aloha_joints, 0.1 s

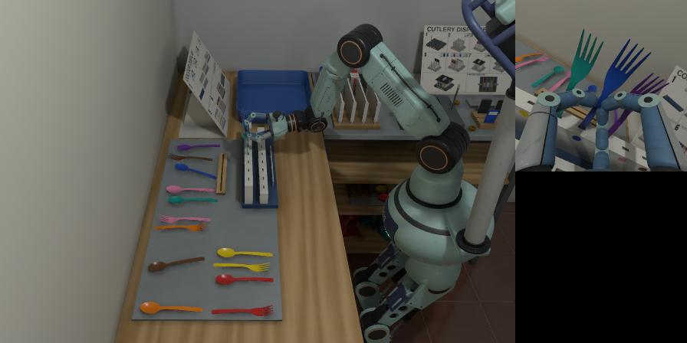R joints 40 44 116 129 74 -73, 561 -249 1015, 98 15 -14, 15 -99 -3, 6, tips 0 -14 132, 7 6 130, -7 6 130. Torso joints 303. Base. Camera 530 1086 1973, -1 -76 -65, -100 0 2
[0.700, 0.765, 2.017, 2.247, 1.298, -1.277, 0.04, 0.000, -0.014, 0.132, 0.007, 0.006, 0.130, -0.007, 0.006, 0.130, 0.303, 0.000, 0.000, 0.000]

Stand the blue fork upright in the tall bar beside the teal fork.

[0.697, 0.776, 2.017, 2.259, 1.297, -1.280, 0.00, 0.000, -0.009, 0.129, 0.005, 0.002, 0.128, -0.004, 0.003, 0.127, 0.303, 0.000, 0.000, 0.000]
